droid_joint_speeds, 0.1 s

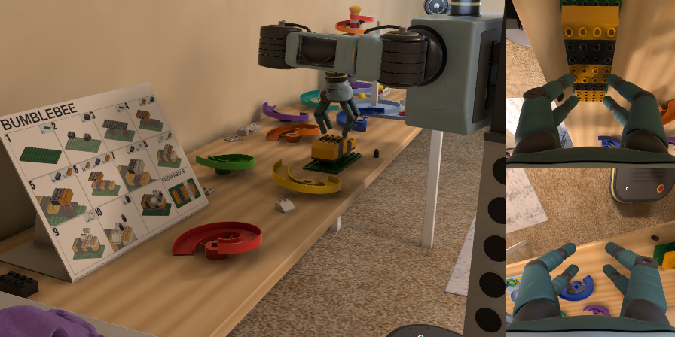R joints 129 105 -109 131 -84 109 119, 309 -395 188, 2 1 -100, 0 100 1, 40, tips 18 -28 131, 19 28 131, -19 27 131, -19 -27 131. L joints 92 11 -96 96 -89 78 97, 405 -65 94, 2 -12 -99, 98 20 -1, 43, tips 19 29 132, 19 -30 133, -19 -27 131, -19 27 131. Torso joints 568. Base. Camera -502 1320 492, 63 -72 -30, -75 -66 0

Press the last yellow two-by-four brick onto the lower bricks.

[0.00, 0.00, -0.01, 0.00, -0.01, -0.01, 0.00, 0.65, 0.000, 0.000, 0.000, 0.000, 0.000, 0.000, 0.000, 0.000, 0.000, 0.000, 0.000, 0.000, 0.20, 0.30, 0.23, 0.23, 0.26, 0.23, -0.15, 0.58, 0.000, 0.000, 0.000, 0.000, 0.008, -0.011, 0.000, 0.000, 0.000, 0.000, 0.013, -0.002, 0.002, 0.000, 0.000, 0.00]
